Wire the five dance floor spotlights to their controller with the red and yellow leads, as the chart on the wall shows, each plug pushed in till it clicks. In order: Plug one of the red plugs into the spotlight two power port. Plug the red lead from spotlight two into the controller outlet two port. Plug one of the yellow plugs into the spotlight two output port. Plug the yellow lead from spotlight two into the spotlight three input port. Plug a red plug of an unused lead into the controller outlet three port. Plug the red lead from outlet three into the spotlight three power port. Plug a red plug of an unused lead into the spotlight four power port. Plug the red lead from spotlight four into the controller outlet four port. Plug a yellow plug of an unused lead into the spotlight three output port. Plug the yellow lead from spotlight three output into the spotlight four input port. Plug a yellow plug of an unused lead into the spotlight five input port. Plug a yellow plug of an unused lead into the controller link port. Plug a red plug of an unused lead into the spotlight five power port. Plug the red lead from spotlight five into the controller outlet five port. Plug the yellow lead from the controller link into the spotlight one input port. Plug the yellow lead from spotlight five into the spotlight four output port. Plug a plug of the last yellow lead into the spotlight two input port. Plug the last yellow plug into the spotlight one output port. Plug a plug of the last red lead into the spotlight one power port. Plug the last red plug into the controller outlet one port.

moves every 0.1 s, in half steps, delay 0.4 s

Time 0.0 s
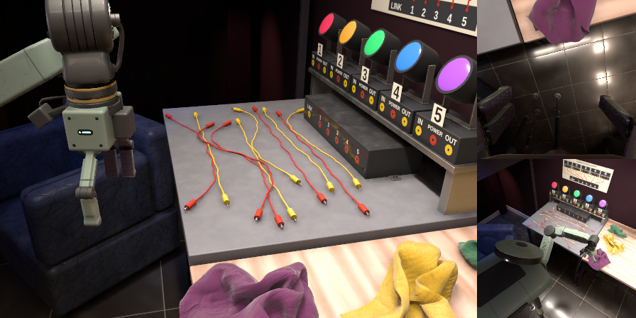C526 R453583385500600500496500400120e423543468

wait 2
R497502497499500503500
R490508492494500505500
R483512488491500509500e499508507
R477514484489500514500e497506508
R470516476484500518500e500512509
R463518471479498522500e499518513
R457516467477496526500e498520516
R448512462472496530500e497526519
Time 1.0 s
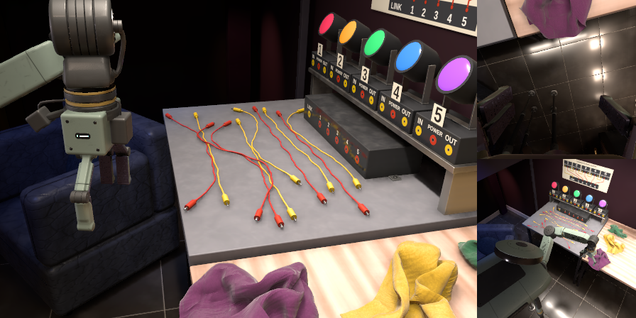C526 R449585383494600494496494400120e423544469

R444506457469494534500e497530519
R442498454467492539500e496532521
R440488450465488544500e496536521
R439478448462484548500e494538525
R443466447460480553500e494544525
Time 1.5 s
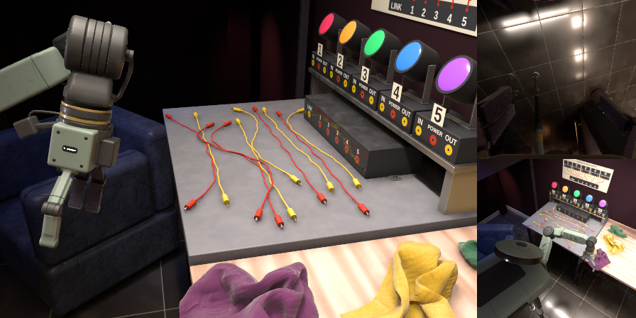C526 R437588373471592473503472404120e423550473

R453450449460476557500e492546526
R467438451461472559500e488548527
R482430455461468564500e485548529
R501424462463466569500e486556526
R524420470465462577500e482558528
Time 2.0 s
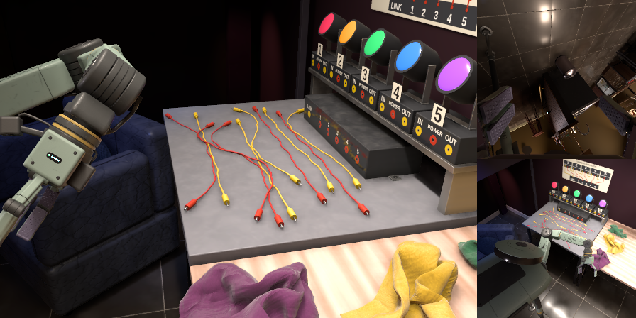C526 R424583361446562444531452418120e422557477

R545426478468462580500e481560526
R567436487472458585500e477562526
R584454497479460589500e476566524
R598466504486460596500e472554526
R600466508499464604500
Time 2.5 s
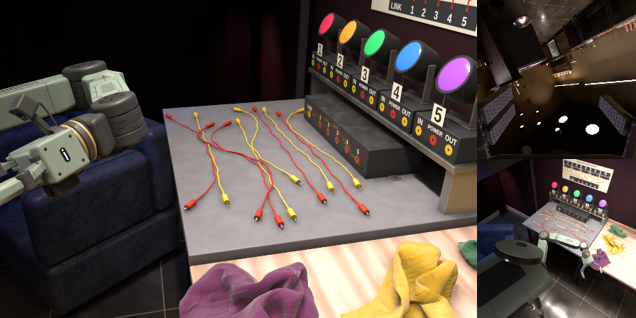C526 R423564351448505415579466449120e418570484

R582456507508474606500
R562450505511480602500
R546456505509482599500
R536468508506482596500
R526478508503482595500
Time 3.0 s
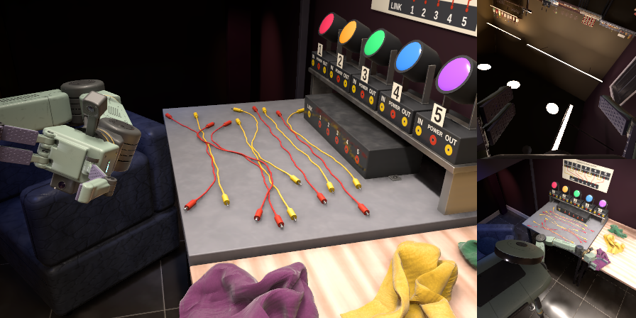C526 R446552351494470405590539482120e412581490

R518490511502480596500e480448509
R508502514501476594500e478442505
R505510522500468592500e474438505
R515512544503456584500e461426506
R532500571509444564500e442404507
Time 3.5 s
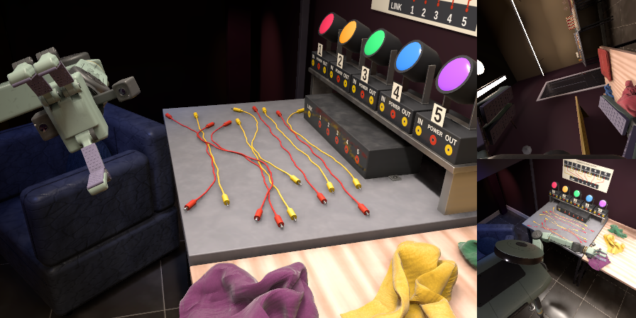C526 R456544352529488405526596496120e407567494

R542486593514438546500e428390500
R537484602510434542500e426396492
R532496600492432554500e446428492
R524512588471434563500e476470495
R518524575460438566500e498500501
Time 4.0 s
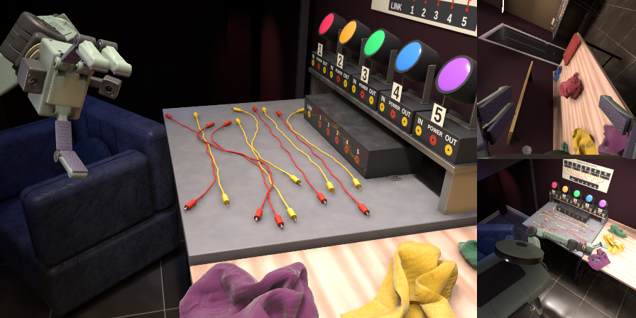C526 R462544367563526427455589493120e394543496

R508532567457440565500e505510502
R496544563463442563500e506510504
R481560565472442565500e507508501
R466572566482444567500e506504499
R455572562491448563500e507502497
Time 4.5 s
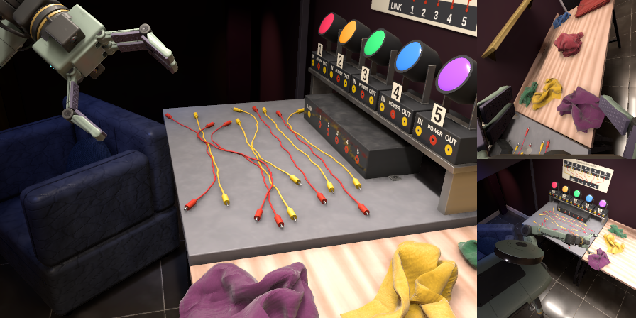C526 R467547387574551456432553449120e387535495

R446564555498452558500e506498495
R443552550501458552500e508498494
R444542545504462549500e508498494
R446534540506466543500e509498496
R449526534508470538500e507498497
